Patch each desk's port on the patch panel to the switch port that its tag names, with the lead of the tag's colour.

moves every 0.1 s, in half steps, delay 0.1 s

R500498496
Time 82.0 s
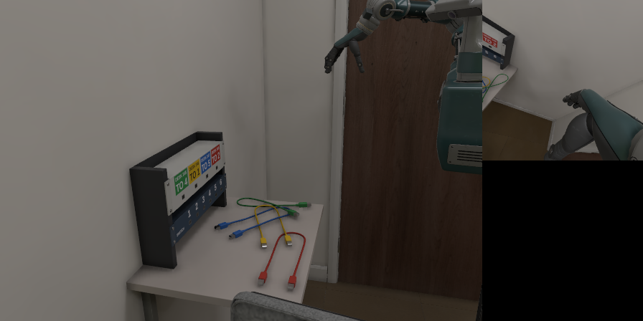C517 R586522579501600500414501550096t515488623i521606624m504606625r487607622l472604602e687483585

R500494496
R502480496e502484502
R502464496e504466502
R500456496e502458502
R500462496e502462504
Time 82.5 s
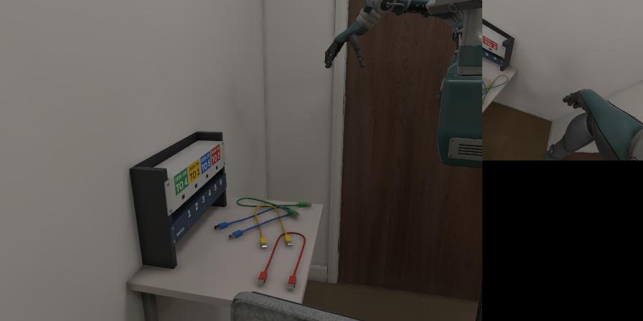C517 R586518579501600499414501550096t515488623i521606624m504606625r487607622l472604602e688479585

R500474498e502476504
hold
hold
hold
hold
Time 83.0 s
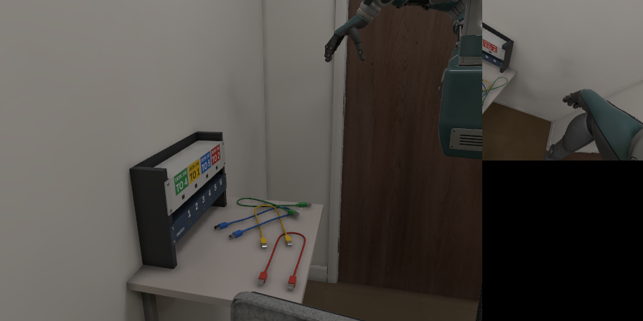C517 R586512579501600499414501550096t515488623i521606624m504606625r487607622l472604602e687473585

hold
B501505500
B503516500
R498498492 B505529500
B508541501
B510551501
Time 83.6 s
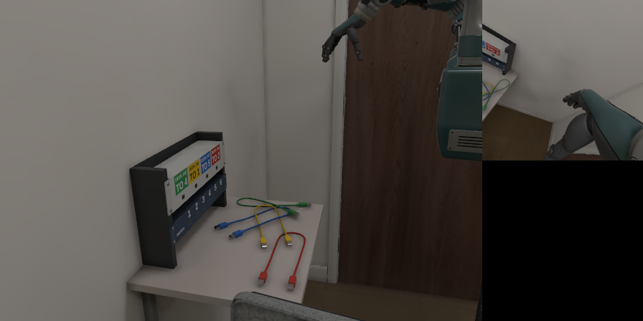C517 R581512573501600499414501550096t515488623i521606624m504606625r487607622l472604602e683473580

B511558501
B511561500
B511561500
B510558500
B510553501
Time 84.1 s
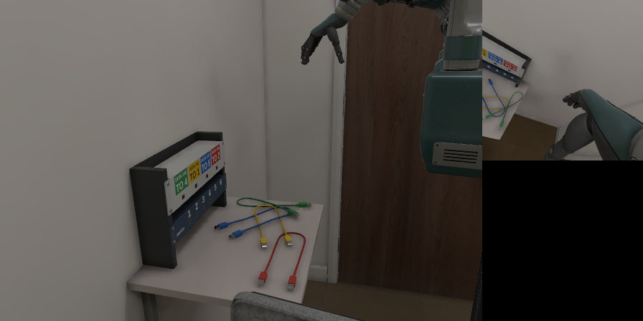C517 R559512547501600499413501550096t515488623i521606624m504606625r487607622l472604602e663473556

B508546501
B507536501
B504524500
B502511500
hold
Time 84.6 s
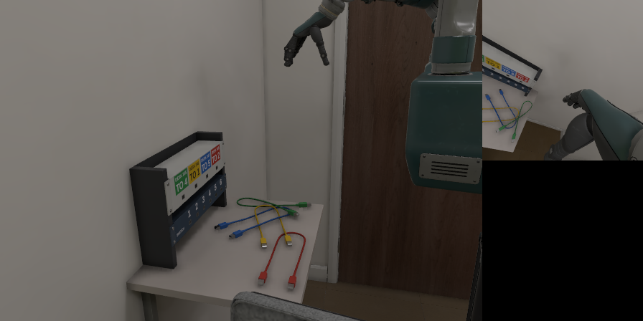C517 R545512531501600500413501550096t515488623i521606624m504606625r487607622l472604602e648474538

hold
hold
hold
hold
hold
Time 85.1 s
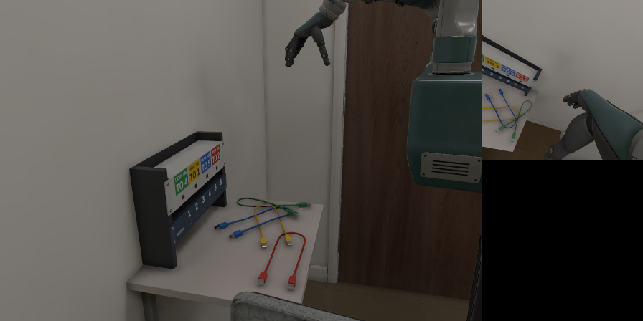C517 R546512532501600499413501550096t515488623i521606624m504606625r487607622l472604602e647473538

hold
hold
hold
hold
Rm500497500
Ri498500500m500480498r500487501l500497502
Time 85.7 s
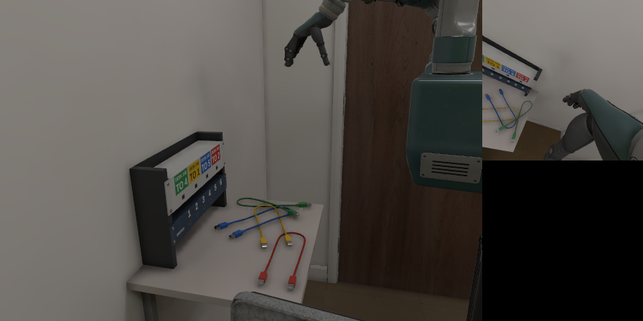C517 R546512532501600499413501550096t515488623i521606624m504606625r487607622l472604602e647473538

Ri496500500m500453483r500460494l502476507
Ri495500500m502445459r502439468l506444494
Rm503461454r503450451l507440465
Ri498500500m502485468r502476457l504463454
Rr501495479l501492467
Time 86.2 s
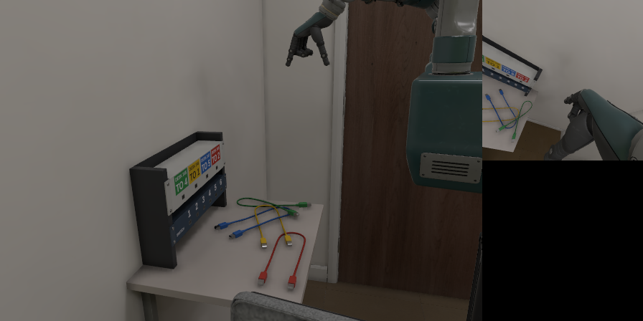C517 R546512532501600499413501550071t515488623i516604624m506545582r490541583l478540584e647473538

Rm500500496l500501486
Rr500500495l501501494
Rr500501495
R500502494496500502500r500500498
R500506490490498504500r500500499
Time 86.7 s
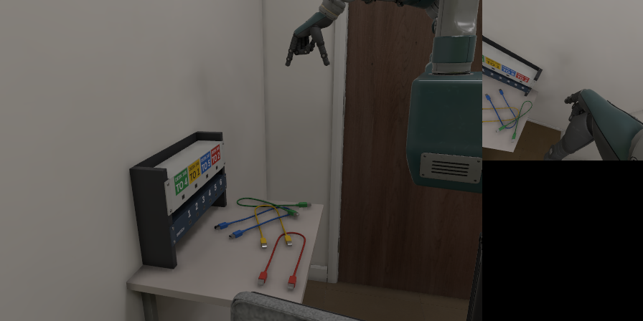C517 R546512532501600499413501550072t515488623i515605624m506544574r490540567l479539559e647473538

R502510488482498504500r500500499e512516510
R500512486476498505500e516518510
R499512480470496509500e518524516
R499514476464496511500e521532523
R499510474456498515500e523538525
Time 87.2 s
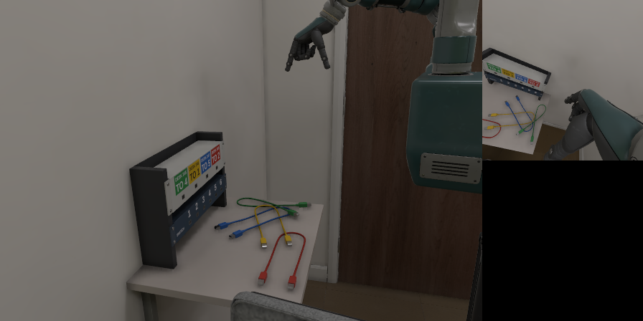C517 R545515528496598480412506547072t515488623i515606624m506544574r490540566l479539559e650477540

R495506472450498517500e525544529
R493500470443500521500e523550531
R491492472437504522500e525558531
R491482480431506524500e525564531
R488474490427508526500e525570531
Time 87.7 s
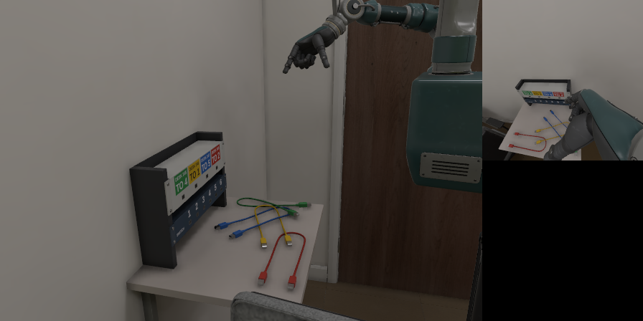C517 R542514519479570432410514542072t515488623i515606624m506544574r490540566l479539559e656489547

R486468502423514526500e523578531
R484466518417518524500e519584531
R483470536413522522500e515588528
R481480554409526518500e513594526
R478498567406530513500e509598522
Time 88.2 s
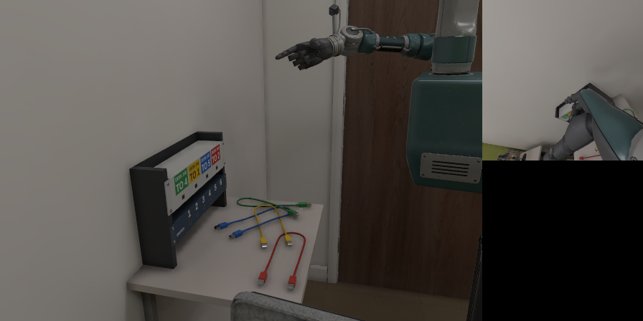C517 R537504523456498410413526542072t515488623i515606624m506544574r490540566l479539559e661509555

R474522577404532505500e502600518
R470550581404532493500e494604518
R464582575402528483500e490608512
R461612555403524475500e480602507
R457646529405520463500e474602501
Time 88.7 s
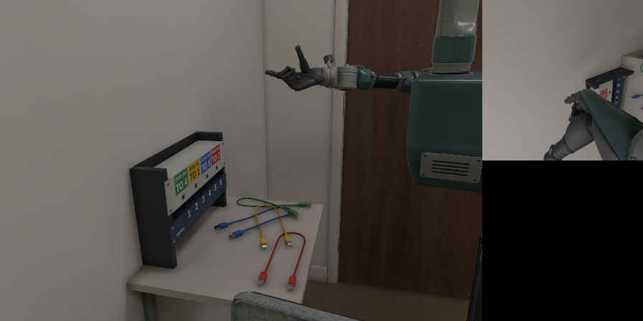C517 R528515546433437461426563524072t515488623i515606624m506544574r490540566l479539559e660536560

R458664493409510456500e470596497
R461676461411502448500e462596491
R462676439416498440500e452588491
R460666431422494436500e436582488
R456646435432490436500e422574488
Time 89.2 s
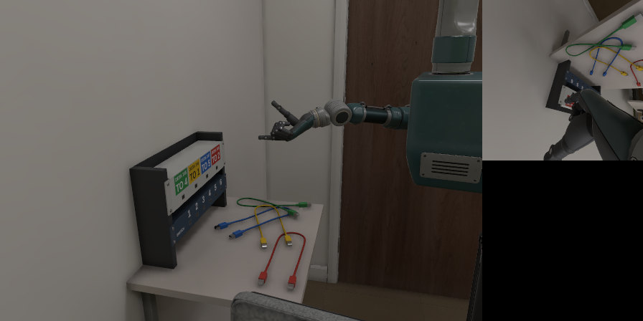C517 R516561541406467510465586462072t515488623i515606624m506544574r490540566l479539559e650564559

R456620435442486436500e408562490
R458594425450482439500e400548489
R464570411456474443500e394536487
R475548397461468445500e392524485
R487528390467462449500
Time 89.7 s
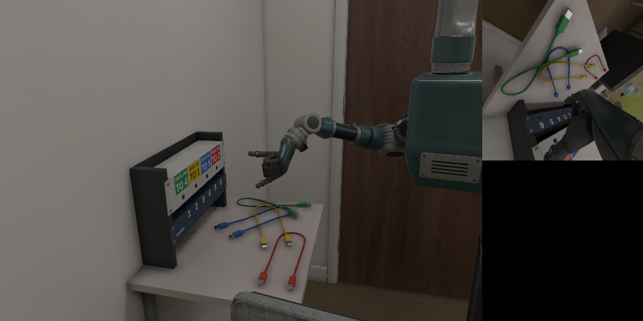C517 R504591520404526494521560423072t515488623i515606624m506544574r490540566l479539559e624581555

R497510390473458453500
R507496396479454457500
R513486404483454462500
R518478416487456466500
R522472429491456470500e421478478
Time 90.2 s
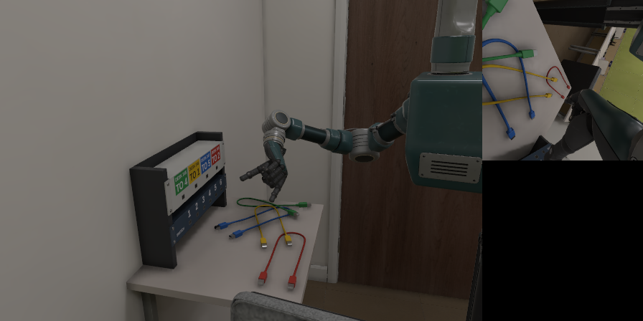C517 R506593491432555451570525433072t515488623i515606624m506544574r490540566l479539559e596582549

R524470441495460474500e431474480
R521470451497464478500e439476478
R519472458498468482500e447478479
R517476468498472486500e456480481
R515478476500478488500
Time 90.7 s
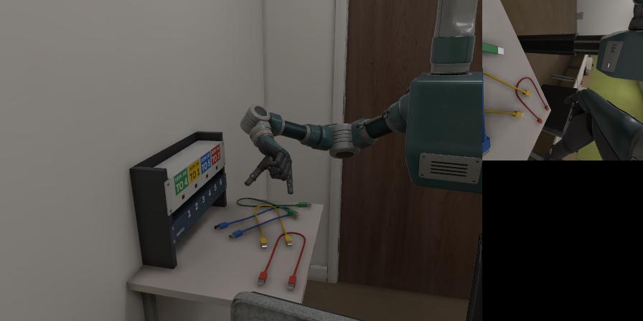C517 R513586476466564431592506461072t515488623i515606624m506544574r490540566l479539559e578576543

R512484482500482492500
R508488488500488494500
R504494492500494496500
hold
hold
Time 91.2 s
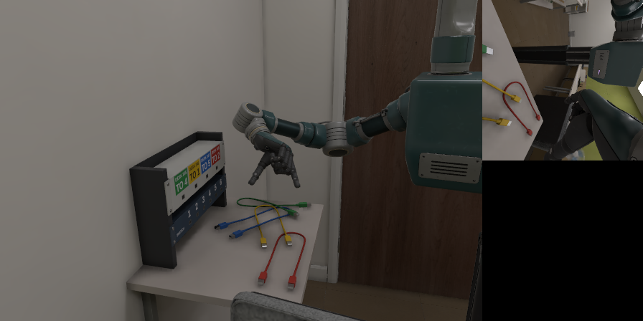C517 R516583473479566428596500472072t515488623i515606624m506544574r490540566l479539559e572573540

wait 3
R502498496
hold
R502500496
hold
hold
R494528498t500503501i500497501
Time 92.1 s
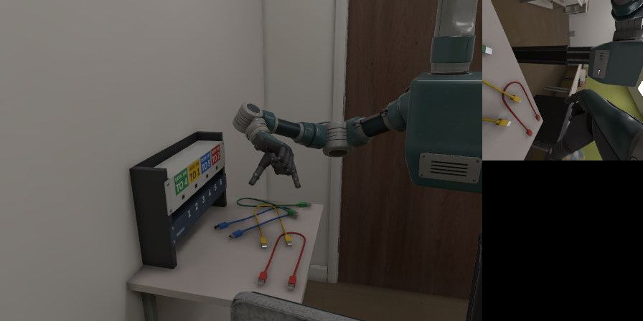C517 R516583473479566428596500472072t515488623i515606624m506544574r490540566l479539559e572573540

R488560500t500508502i500492502
R486582502t500511501i500489501
R484588504t500512500i500487500e502522486
R486580502t500510500i500489500e500516488
R490564502502500502500t500511500i500488500
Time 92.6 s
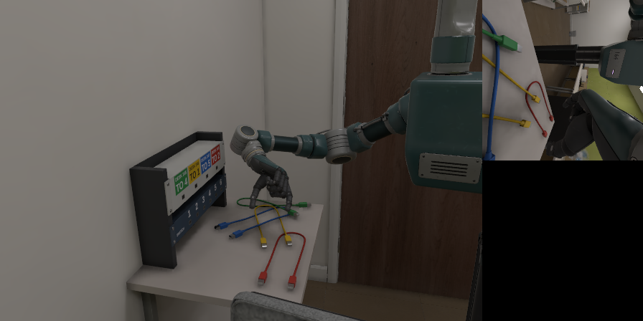C517 R512601474479566427596499472051t515501624i516591625m506544574r490540566l479539559e573578537

R494536500t500513500i500487500
Rt500511500i500488500
Rt500510500i500488500
Rt500509500i500495500
Rt500508500i500495500
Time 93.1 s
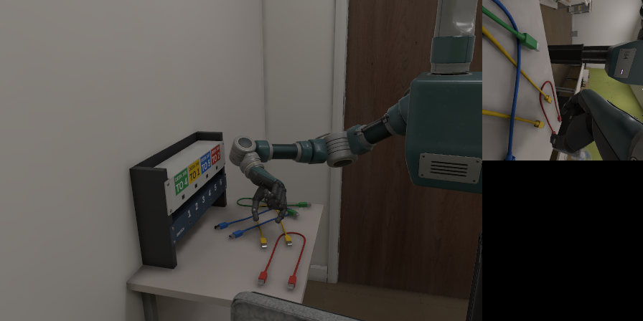C517 R511608474479566428596500472026t515517625i516572626m506544574r490540566l479539559e573580535

Rt500502499i500494499
Rt500501500i500498500
Rt500502500i500499500
R498510494t500509499i500494499m500500498r500501498l500500499
R492528488t500501500i500499500m500499500r500501500l500500501
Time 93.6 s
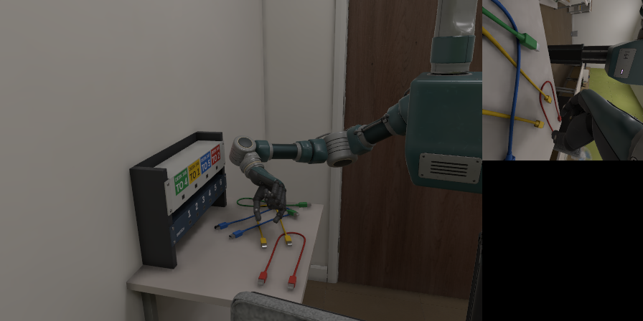C517 R511608475479566428596501472018t515523624i516569625m506544574r490540566l479539559e573580535

R488542484498500500500t500499500i500502500m500500501l500500501
R486546484i499504501m500500501r500500501
R490540488t500499500
R496534490500500500500
R500524494
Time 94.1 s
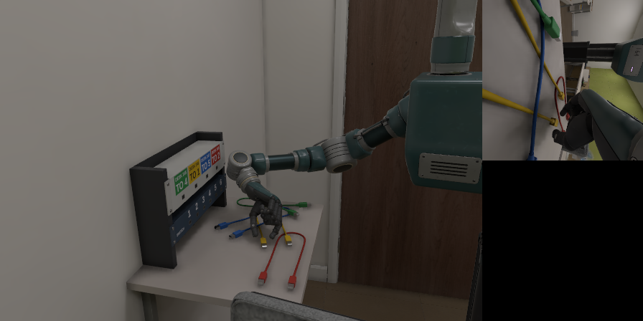C517 R508617472479565427596500472017t515524624i515569626m506543574r490540566l479539560e571583530

R500510496
hold
hold
Rt500503500i500496499
Rt500505500i500493500
Ri500494500
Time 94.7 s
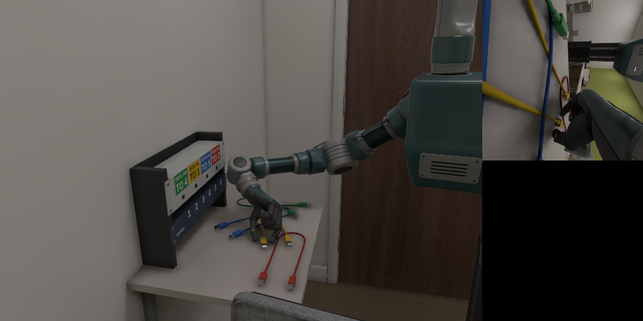C517 R508621471479565427596500472015t515526624i515567625m506543574r490540566l479539560e571584529

Rt500504500i501495500
Rt500504500i501494500
Ri501494500
Rt499504500i500494500
Rt500504499i500495498r500500499
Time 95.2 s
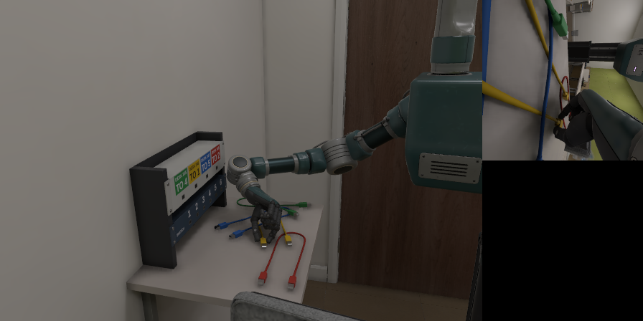C517 R508621471479565427596500472006t515530625i516560626m506543574r490540566l479539560e571584529

Rt501510497i502490496m500500497r500500497l500500498
Rt502517494i503484493
Rm500500497r500500497l501500497
Rt502517495i503483494m500500497r500500497
Rm500500497r500500497l501501497
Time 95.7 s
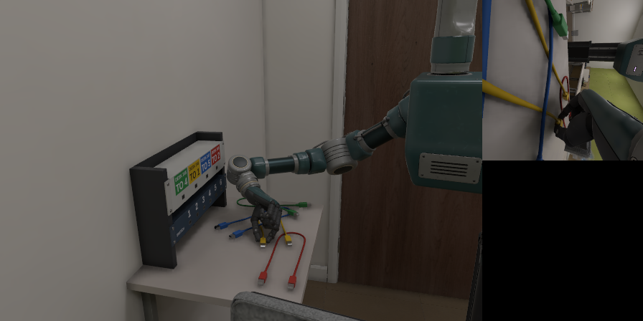C517 R508621471479565427596500472003t515533624i516558625m506544571r490540563l479539557e571584529

Rm500500497r500500497
Rt501515495m500500497r500500497l500500498
R500496496t502518493i502479491m500500497l500500498
R492470496500508500500t503525490i503473487m500500497r500501497l500500498
R482438494500520500500i503473486m500500497l500501498
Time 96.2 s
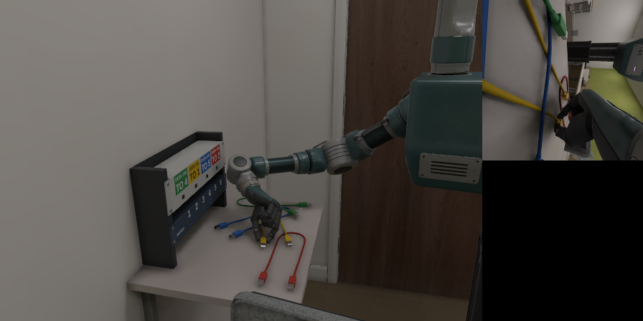C517 R507620471479565427596500472002t515534624i518558626m506544566r490540559l479540554e571584529

R468422491502536500500t503526489i504471486m500501498l500501498e505482524
R454420489502548500500i504472486m500501498r499501499
R450426487500552500500l500501499
R452436485500554500500r500501499
R456452485502556500500
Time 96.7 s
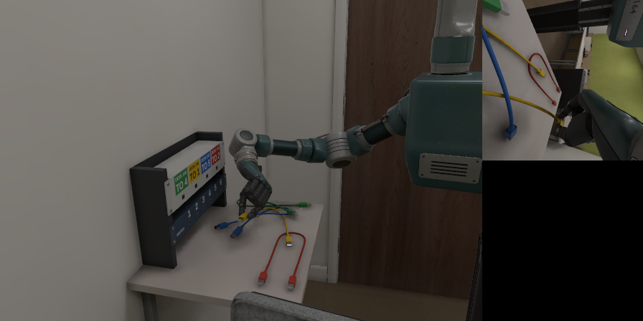C517 R497601469456566439581500441002t516534624i516558626m507545563r490542557l478541551e572581534

R462468483502556500500
R470488481500554500500
R474502481500554502500e522512509
R479516479500556502500
R483524480500556500500
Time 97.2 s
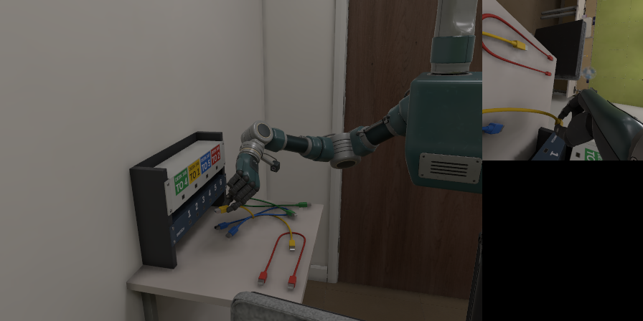C517 R485595466430566473536500407002t516534624i516558626m507545563r490542556l478542551e576582537

R483528478502554500500
R481528477502554500500
R475526479500556500500
R468522481500554500500
R460514487500550500500
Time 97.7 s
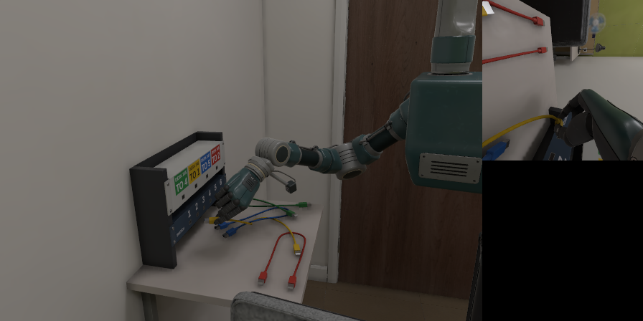C517 R479601463426566510486500401002t515534624i516558626m507545563r490542556l478542551e578589531

R456506493502542500500e478528431
R472504497502524500500
hold
hold
hold
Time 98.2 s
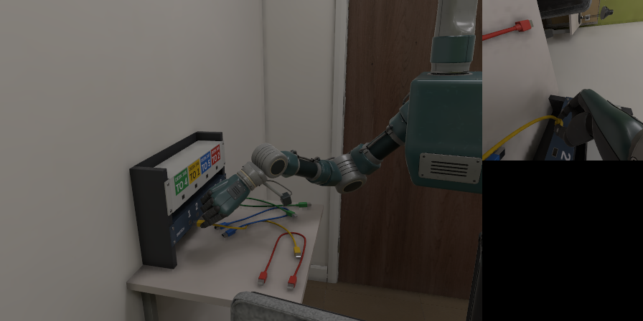C517 R472603462430566528463500407002t515534624i516558626m507545563r490542556l478542551e574595518

R500500498
hold
R500500498500502500500
hold
hold
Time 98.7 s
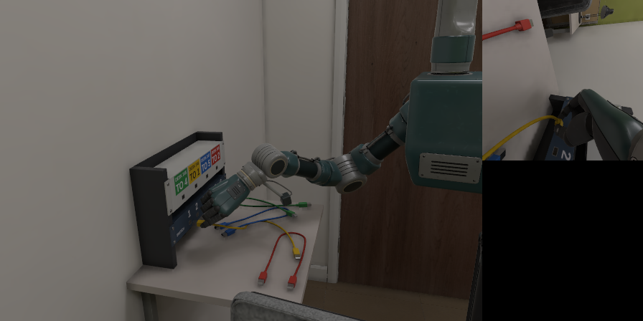C517 R472603462431566528462500407002t515534624i516558626m507545563r490542556l478542551e574595518

hold
hold
hold
hold
hold
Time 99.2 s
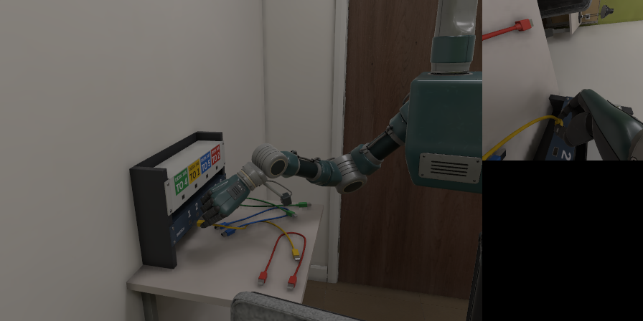C517 R472603462431566528462500407002t515534624i516558626m507545563r490542556l478542551e574595518

hold
hold
Rt504526489r499501500
hold
hold
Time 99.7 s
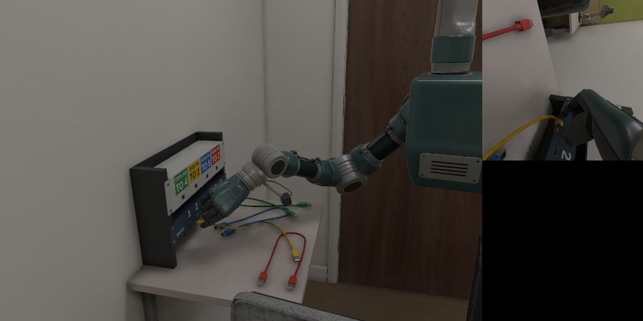C517 R472603462431566528462500407002t516534624i516558626m507545563r490543556l478542551e574595518

hold
hold
hold
hold
hold
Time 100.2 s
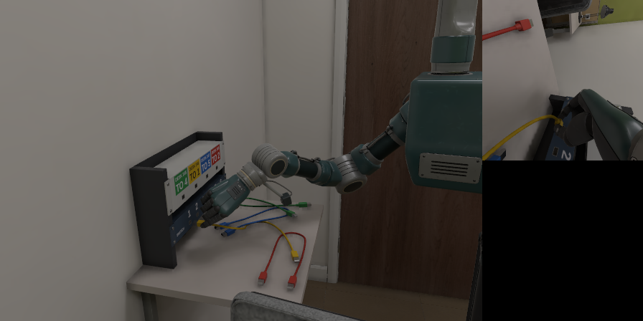C517 R472603462431566528462500407002t516534624i516558626m507545563r490543556l478542551e574595518

hold
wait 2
R498498496498508502500
R494498494496514502500
hold
R500500496500504500500
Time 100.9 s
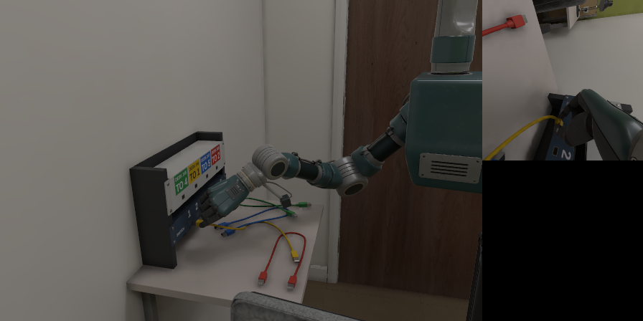C517 R471603462432566531457498410002t516534624i516558626m507545563r490543556l478542551e574596516

hold
hold
hold
R498500500
R494500502
R492498502
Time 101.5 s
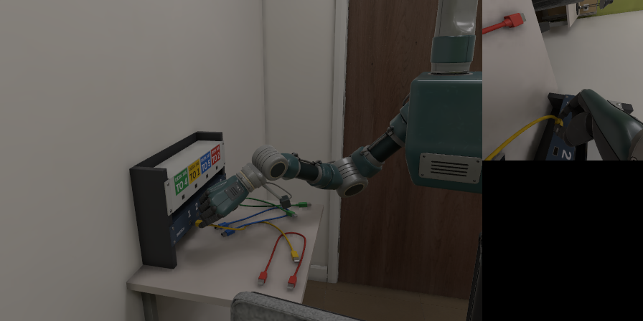C517 R471603462432566532456498410002t516534624i516558626m507545563r490543556l478542551e574597515

R494500500
R496500500
R498500500
R494500502
R490498504
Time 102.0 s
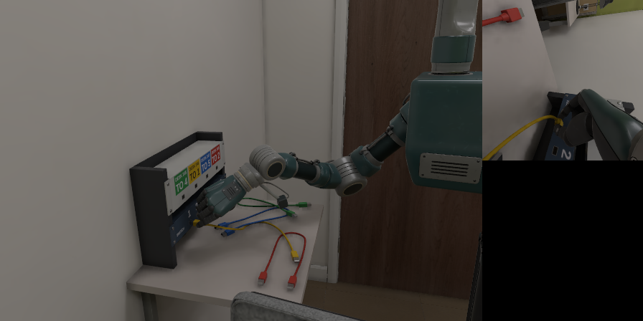C517 R469603463432566532456498410002t516534624i516558626m507545563r490543556l478542551e573596515

R492498504
hold
hold
hold
R494498506t504533484i507465480
R488498508t504535483i508463478
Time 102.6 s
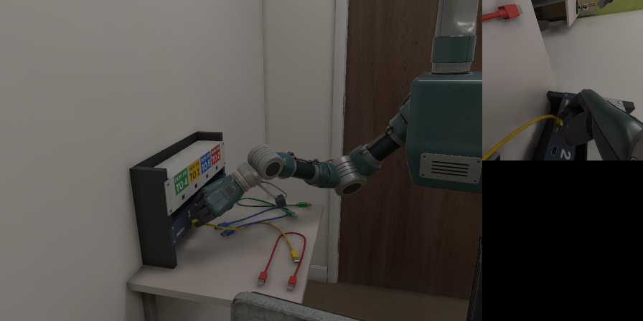C517 R468602463432566531456498410002t517534624i516558626m507545563r490543556l478542551e573595515

R486498510
R484500514i508463478
R482500518
R480500517500502502500
R480500517t502536482
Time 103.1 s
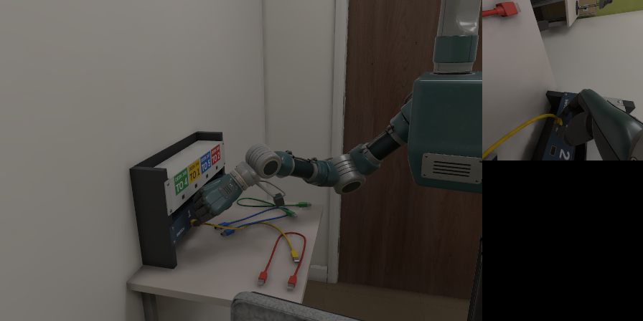C517 R467602463432567531457498410002t518534624i516557625m507545563r490543556l478542551e571594515

R482500516
hold
hold
Rt501531486i506468483e491482520
R484498514t501527488i505472486e481454546
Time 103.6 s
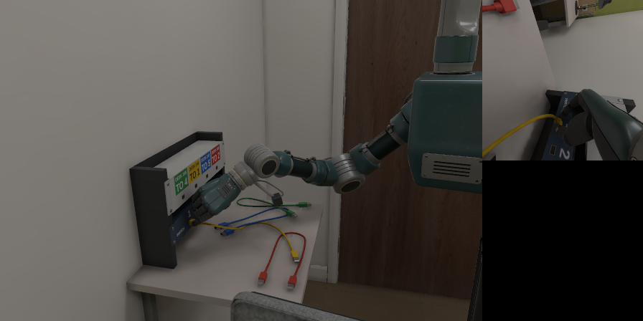C517 R466602464432567530457497410002t518534624i516557625m507545563r490543556l478542551e571594516

Rt500524490i504475488e474432561
Rt500522492i504477490e472422561
R484496516t499521493i503479491e473416553
Rt499520493i503480492e473412545
R484496514502502504500t499519493i504481492e473410537
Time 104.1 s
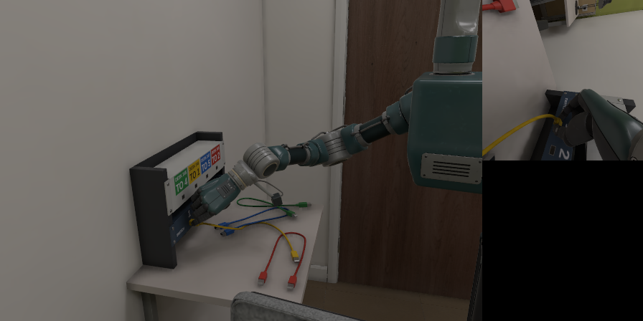C517 R466602464432567530457497410003t518533624i516557625m507545563r490543556l478542551e565578529

Ri503482493e473410527
Rt497518494e474410517
R490498512t497518494e474410509
Rt498518494e474412501
Re476410495
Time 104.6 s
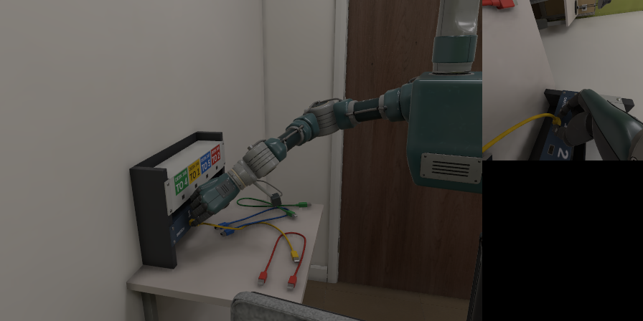C517 R466602464432567530457497410003t519533624i520557626m507545563r490543556l478542551e558555535

R488496510e476416485
Re479420479
hold
R488496510
R488494510500502502500t499518494i499484493
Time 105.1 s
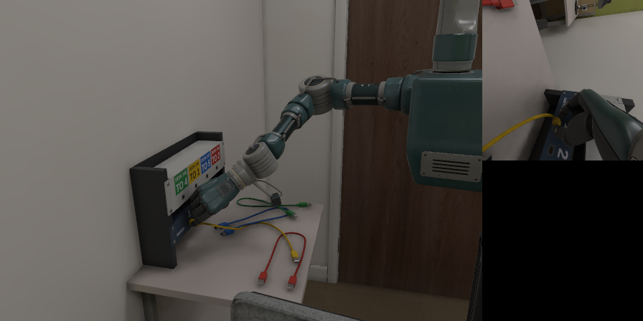C517 R466603464432567530457498410003t519532624i520556625m507545563r490543556l478542551e553536532

R492494506t499511497i499489496
R498494498t500502500i501498500
R502494494500500502500t500499500i502500500
R504496494500500500500t500499500i501501500
R510490492t500499499i501502499
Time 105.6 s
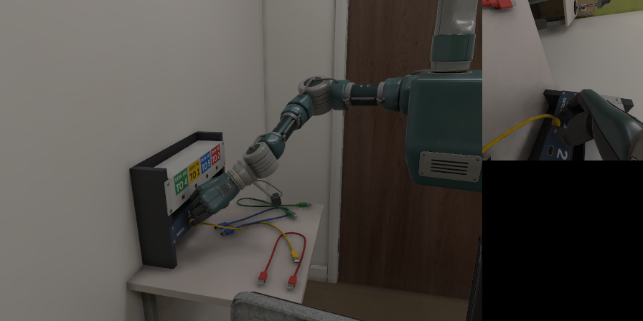C517 R466602464432567530457497410006t519530625i519557626m507545563r490543556l478542551e553536532

R522472489t500498500i501503500e481378455
R538460493500492500500t498494499i499509500m500499503r500499502l500499502e491348458
R550462509502478500500t497494499i497510500m500499507r501497504l501498503e526414513
R557476528502464500500t497497500m500499508r500498506l501498506e552480567
R557490548502450502500t498500500i497503500m500500506r500500504l500500504e568512590
